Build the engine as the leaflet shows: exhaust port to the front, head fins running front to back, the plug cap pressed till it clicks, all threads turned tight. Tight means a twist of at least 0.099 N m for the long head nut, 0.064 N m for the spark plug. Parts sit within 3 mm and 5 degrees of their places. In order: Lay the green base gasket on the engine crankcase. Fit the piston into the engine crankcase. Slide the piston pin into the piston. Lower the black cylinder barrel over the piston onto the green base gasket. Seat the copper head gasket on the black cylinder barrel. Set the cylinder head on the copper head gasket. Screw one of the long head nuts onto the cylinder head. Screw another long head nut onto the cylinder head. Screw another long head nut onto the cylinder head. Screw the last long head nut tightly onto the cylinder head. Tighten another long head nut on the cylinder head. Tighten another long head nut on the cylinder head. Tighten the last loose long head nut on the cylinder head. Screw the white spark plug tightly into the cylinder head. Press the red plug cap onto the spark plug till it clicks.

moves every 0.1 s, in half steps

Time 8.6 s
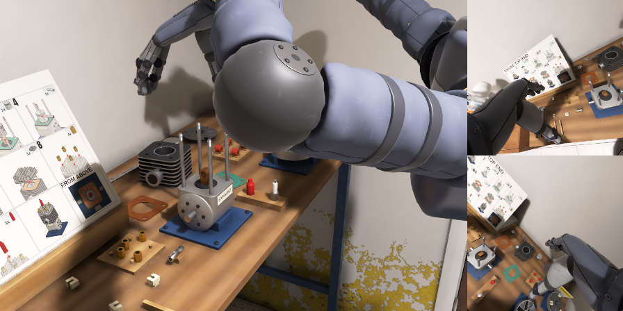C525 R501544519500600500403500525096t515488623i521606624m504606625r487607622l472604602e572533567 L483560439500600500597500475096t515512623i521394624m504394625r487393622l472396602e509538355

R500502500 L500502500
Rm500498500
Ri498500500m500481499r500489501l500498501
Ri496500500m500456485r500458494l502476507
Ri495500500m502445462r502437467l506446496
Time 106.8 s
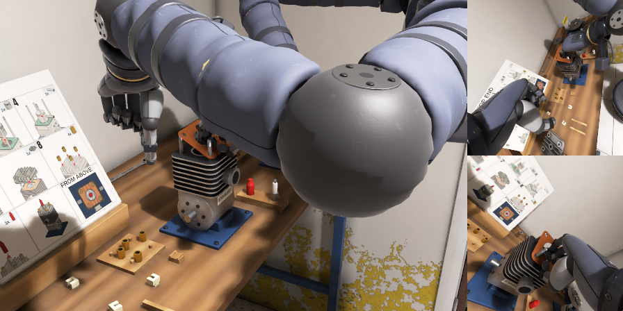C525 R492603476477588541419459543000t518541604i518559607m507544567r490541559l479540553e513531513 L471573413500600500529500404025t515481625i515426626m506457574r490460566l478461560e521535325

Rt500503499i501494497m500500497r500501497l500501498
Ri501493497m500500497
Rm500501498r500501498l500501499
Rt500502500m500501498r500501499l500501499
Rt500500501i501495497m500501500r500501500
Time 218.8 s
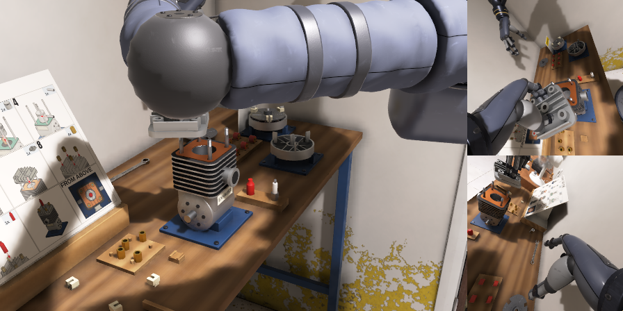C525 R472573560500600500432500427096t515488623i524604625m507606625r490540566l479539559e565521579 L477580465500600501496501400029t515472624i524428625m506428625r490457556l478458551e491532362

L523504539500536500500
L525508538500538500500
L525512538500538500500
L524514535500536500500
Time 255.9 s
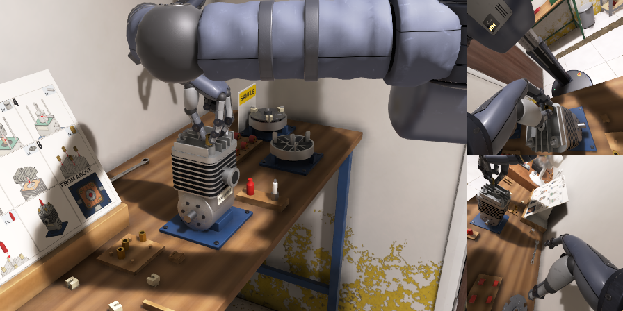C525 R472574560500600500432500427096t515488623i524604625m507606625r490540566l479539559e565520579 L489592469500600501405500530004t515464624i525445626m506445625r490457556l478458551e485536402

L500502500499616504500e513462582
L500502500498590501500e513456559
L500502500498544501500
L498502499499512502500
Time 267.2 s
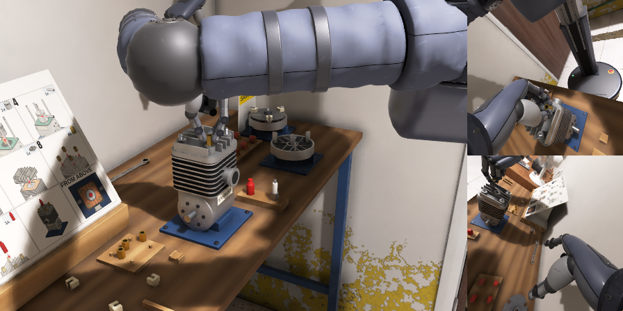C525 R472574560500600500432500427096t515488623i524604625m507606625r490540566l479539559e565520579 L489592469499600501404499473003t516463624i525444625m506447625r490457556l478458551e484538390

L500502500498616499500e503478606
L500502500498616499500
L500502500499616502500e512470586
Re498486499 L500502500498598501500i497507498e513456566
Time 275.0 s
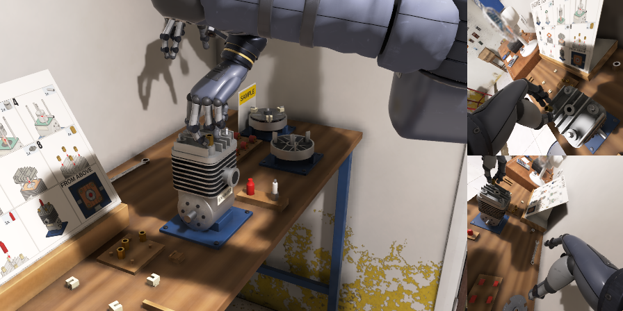C525 R472573560500600500432500427096t515488623i524604625m507606625r490540566l479539559e565520579 L489592468500600501573500568018t515469625i524436626m506436626r490460566l478461559e487521413

hold
hold
Lt500494500i500506500m500505500
hold
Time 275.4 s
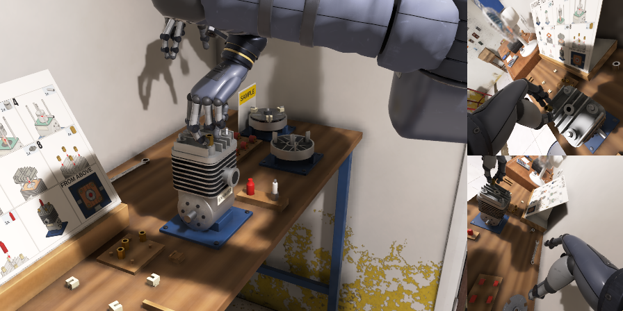C525 R472573560500600500432500427096t515488623i524604625m507606625r490540566l479539559e565520579 L489592468500600501573500568016t515468625i524437626m506437626r490460566l478461559e487521413

Lt500494500i500506500m500506500
Lt500499500i500506500m500506500
Li500506500m500506500
Lt501495499i499503499m500502499
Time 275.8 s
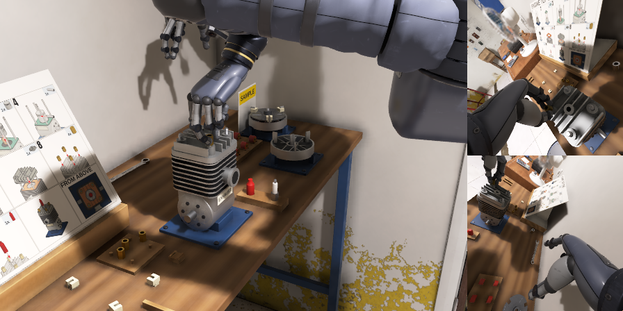C525 R472573560500600500432500427096t515488623i524604625m507606625r490540566l479539559e565520579 L489592468500600500573500568008t514467625i525444626m506443626r490460566l478461559e487520413

Lt501488497i499503498m500502498r500500499l500500499
Lt502483495i498504498m500504497r500500497l501500497
L500502500500524500500t502483494i498506497m500505497
L498502499500570500500t502485495m500506497r500500497e496470460
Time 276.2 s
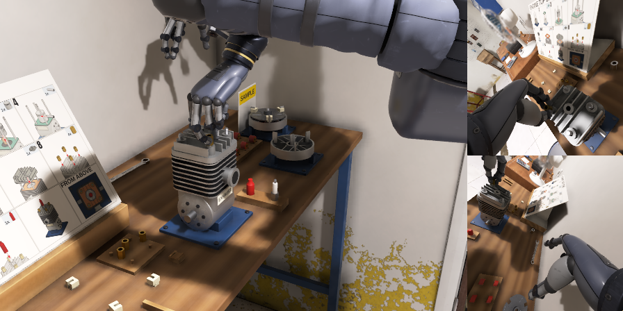C525 R472574560500600500432500427096t515488623i524604625m507606625r490540566l479539559e565520579 L489592469500600500578500563006t515464625i524443626m506443625r490460563l479461557e487520412

L499502498500604500500r500500497l501499498
L499502498500614500500l500500498e496464416
L498502499500616500500t501486495r500500497l500500498
L498502499500616500500i499508497m500504498r500500497l500500498e504478391
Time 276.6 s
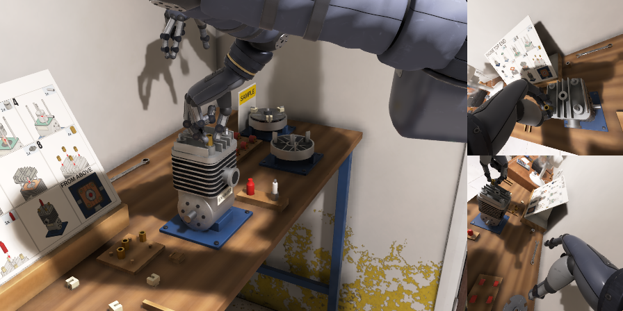C525 R472573560500600500432500427096t515488623i524604625m507606625r490540566l479539559e565520579 L489592468501600499599499487005t516464625i524443625m506444625r491460560l479460554e486514396

L498502499502614501500
L498502499502612501500t500486495r499499498l500499498e517484399
L498502499502600501500
L498502501501576498500
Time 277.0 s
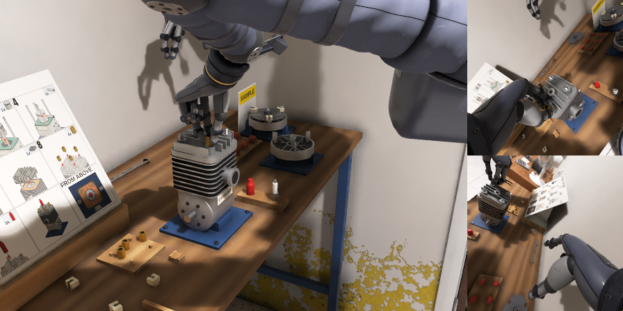C525 R472573560500600500432500427096t515488623i524604625m507606625r490540566l479539559e565520579 L489592468500600499559499419004t516463624i525443625m506444625r490459557l479459552e489511376

L499502502501560498500t499487496i498507498r500499499l500499499e514462485
L499502502501554498500e516444509
L499502502500552500500
L499500502502546501500r500498499e506486502
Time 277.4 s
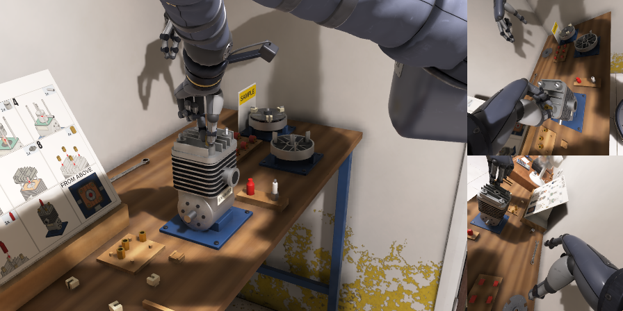C525 R472573560500600500432500427096t515488623i524604625m507606625r490540566l479539559e565520579 L489592468501600499520499402004t516463625i525444626m506444625r490459557l478459551e492502377

L499500504502544501500e492538475
L499502502502544501500e485574465
L499502502500544500500e485586465
L499502502500544500500e488588474
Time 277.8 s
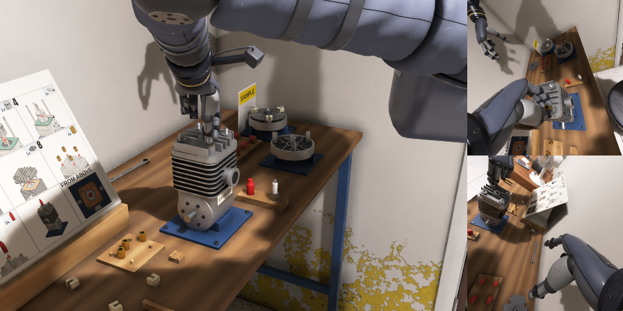C525 R472573560500600500432500427096t515488623i524604625m507606625r490540566l479539559e565520579 L489592468500600500489500401004t516464625i524444626m506444625r490457556l478458551e489515371

L499502502500560500500e488604491
Re500500500 L499502502500582500500e487604519
L498502501500598500500
L499502502500610500500
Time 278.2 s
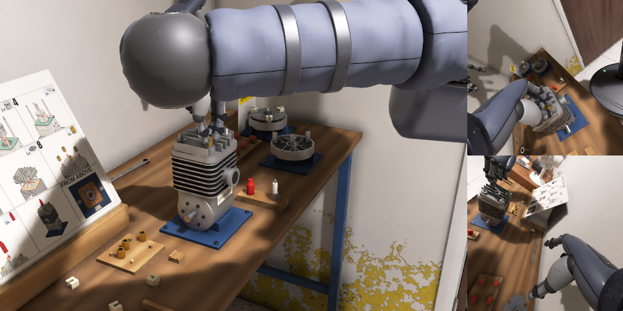C525 R472574560500600500432501427096t515488623i524604625m507606625r490540566l479539559e565520579 L489592468500600500437500422004t516463625i525444626m507444625r490457556l478458551e486535375

L501502502498616499500t498487495
L501502502498616499500e491506611
L501502502498616499500e498480609
L502502501499618502500
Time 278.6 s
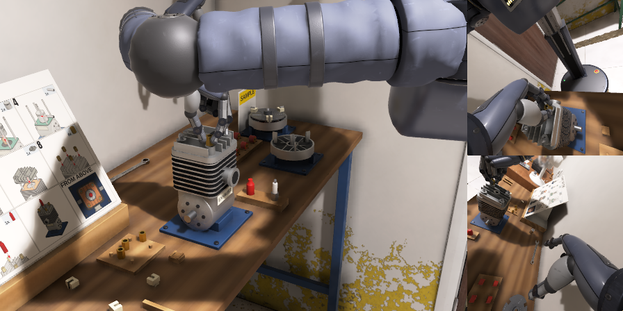C525 R472573560500600500432500427096t515488623i524604625m507606625r490540566l479539559e565520579 L489592468500600501400500496004t516463624i525443626m507444625r490457556l478458551e484537397

L502502501498618501500e510480594
L502502501498616501500e514460589
L502502501498594501500
L501502498498550501500
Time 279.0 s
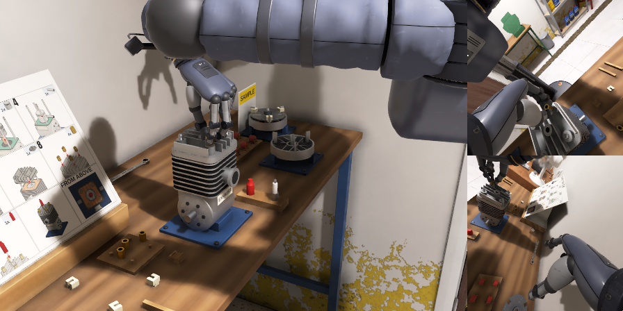C525 R472573560500600500432500427096t515488623i524604625m507606625r490540566l479539559e565520579 L489592469500600501427499569004t515462624i525443626m507444625r490457556l478458551e487532413

L501502498
hold
hold
hold
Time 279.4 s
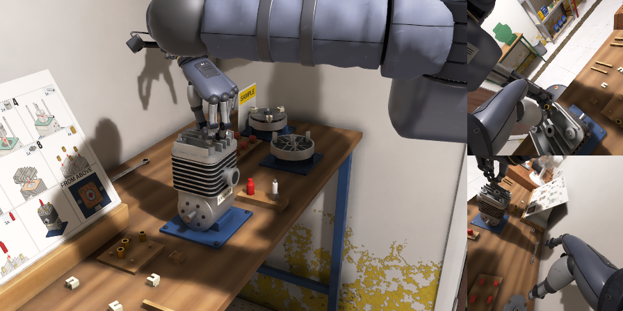C525 R472574560500600500432500427096t515488623i524604625m507606625r490540566l479539559e565520579 L489592469500600500432500573004t515462624i525443626m506444625r490457556l478458551e487532415

hold
L501502496
hold
hold
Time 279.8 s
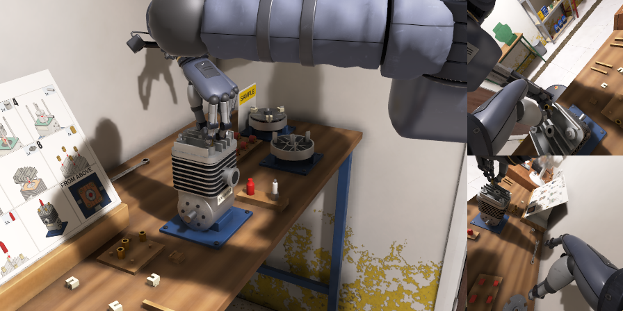C525 R472574560500600500432500427096t515488623i524604625m507606625r490540566l479539559e565520579 L489592469500600500432500573004t515463624i525444626m506444625r490457556l478458551e487532415

hold
hold
hold
hold
hold
hold
hold
hold
hold
hold
hold
Lt500488496i498508497m500503499
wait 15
Lt500490497i498506498
Lt500496499i499502499m500501500
Lt500501500i500499500m500499500
Lt500502500i500498500m500498500
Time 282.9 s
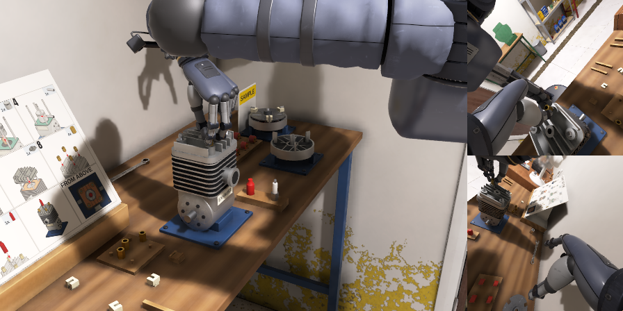C525 R472573560500600500432500427096t515488623i524604625m507606625r490540566l479539559e565520579 L489592469500600500432500573006t514465625i525443625m506444625r490457556l478458551e487532414

Lt500503500i500497500m500496500
Lt500503500i500496500m500495500
Lt500505500i500494500m500494500r500501502l501502502
Lt501503500i499496500m500496500r500502506l501502505
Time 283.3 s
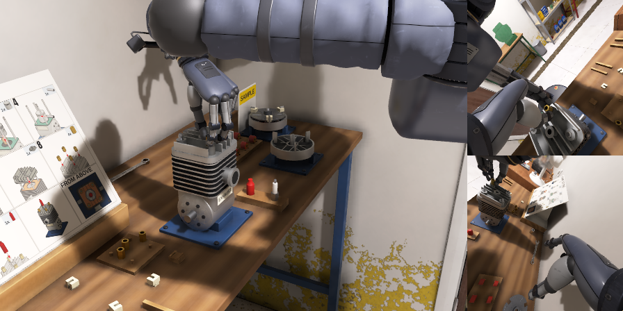C525 R472573560500600500432500427096t515488623i524604625m507606625r490540566l479539559e565520579 L489592468500600500432500573015t514469625i525439625m506438625r490457556l478459551e487532414

Lr500501504l500501504
Lr500501503l500501503
L500500500500496500500r500502504l500500502e500490500
L498502499500458500500e496496478
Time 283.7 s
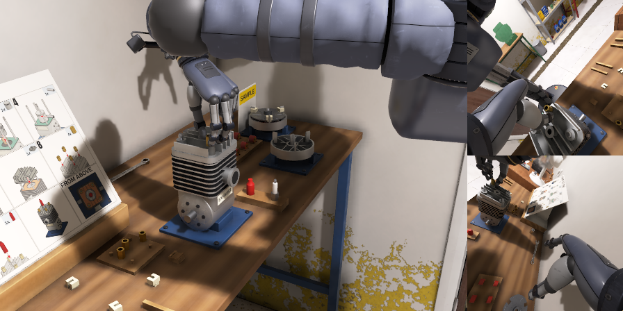C525 R472573560500600500432500427096t515488623i524604625m507606625r490540566l479539559e565520579 L489592468499600500431500572019t515470625i524437625m506436625r490460562l478461556e487531414

L498502499500414500500r500501503l500500502
L499502498501390498500r500500502e485506424
L499502496502384499500l500500502
L501502496502384501500r500499501e492496397
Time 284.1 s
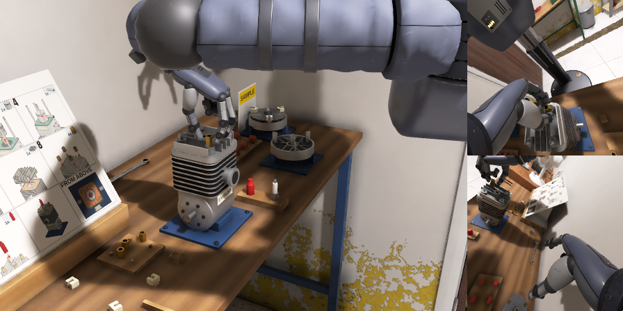C525 R472573560500600500432500427096t515488623i524604625m507606625r490540566l479539559e565520579 L489592468499600500400499508019t515470625i524437625m506436625r490461565l478461558e484533400

L501502498500384500500l501500501
Re501496498 L500500500500384500500e508480394
L502502501502386501500
L502500499504396501500e518456416
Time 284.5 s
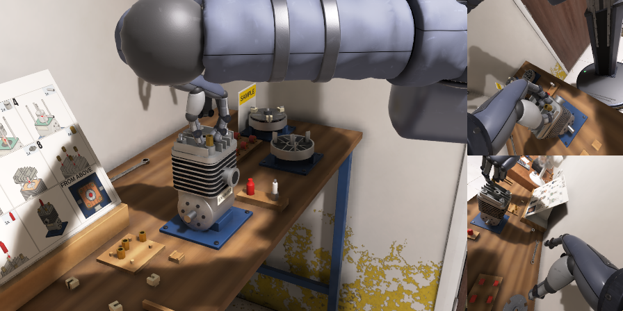C525 R472574560500600500432500427096t515488623i524604625m507606625r490540566l479539559e565519579 L489592468499600498429498430019t515470625i524436625m506436625r490460566l479461559e485530379

L502500499504406501500
L502500499502416499500e518430465
L504500501502434499500e515422490
L502502501500448500500
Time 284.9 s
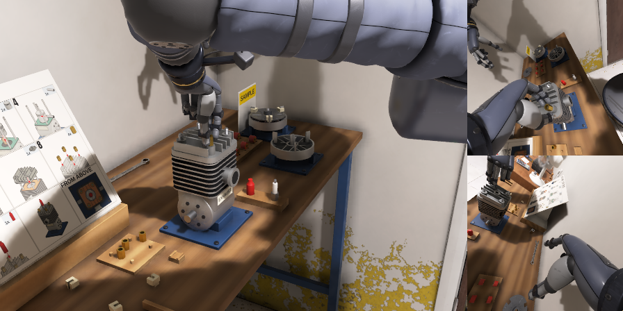C525 R472573560500600500432500427096t515488623i524604625m507606625r490540566l479539559e565519579 L489592468500600500483500402019t515470625i524436625m506436625r490460566l479461559e489516371

L500504500500454500500
L500502500500454500500e514440518
L502502499500452500500e507478506
L504502499500446500500e494534482
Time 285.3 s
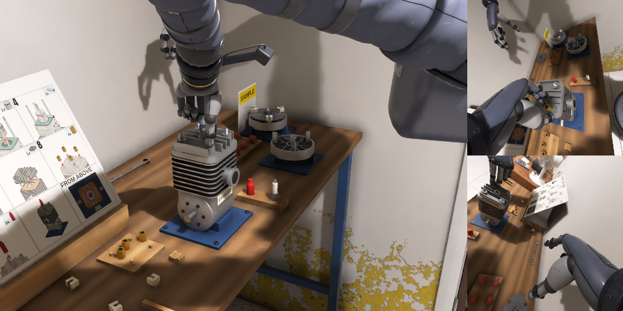C525 R472574560500600500432500427096t515488623i524604625m507606625r490540566l479539559e565519579 L489592468500600499517499401019t515470625i524436625m506436625r490460566l479461559e491506374

L500502500500440500500e487562478
L496502501500438500500
L498502501500428500500
L501502502500408500500
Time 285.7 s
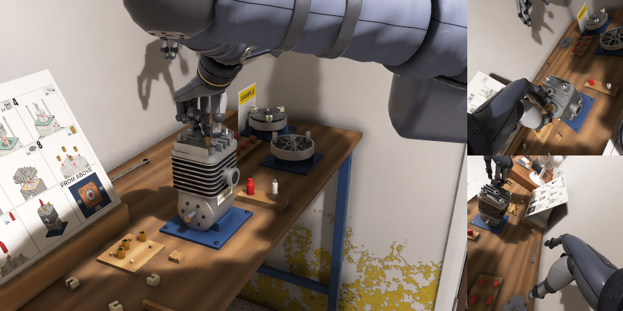C525 R472573560500600500432500427096t515488623i524604625m507606625r490540566l479539559e565519579 L489592467500600499560499420019t515470625i524436625m506436625r490460566l479461559e488517374

L503502503500394500500e484508585
L503502503500388500500
L499502502499384502500e491508611
L499504502498384499500
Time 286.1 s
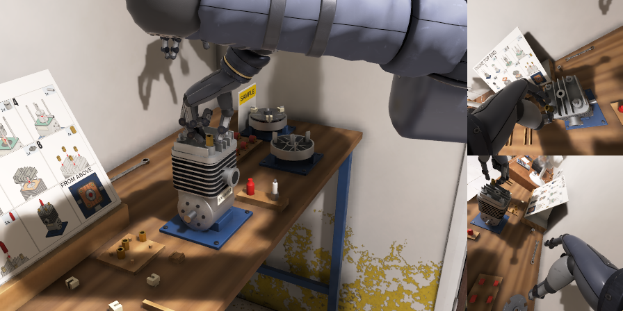C525 R472573560500600500432500427096t515488623i524604625m507606625r490540566l479539559e565519579 L489592468500600501599500489019t515470625i524436625m506436625r490460566l479461559e485521393

L501504502498384499500e506518603
L504504501498384499500e514490595
L504502501498406499500e519466576
L502500501498452499500
